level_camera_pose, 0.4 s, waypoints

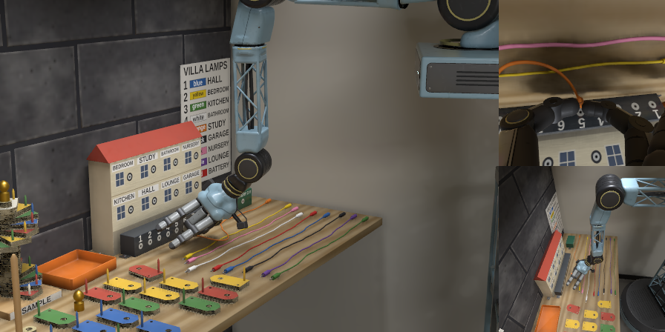R -156 683 2062, -60 76 25, -53 -14 -84, 2, tips 0 -16 159, 30 126 156, 0 10 159, -30 126 155. Base. Camera 709, 0 23 97, 100 0 0
R461671765440576525447486416002t500500500i500500500m500500500r500500500 B500500500

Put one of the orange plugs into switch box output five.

R460670767441576528443486419000t500519486m500476484r500499500
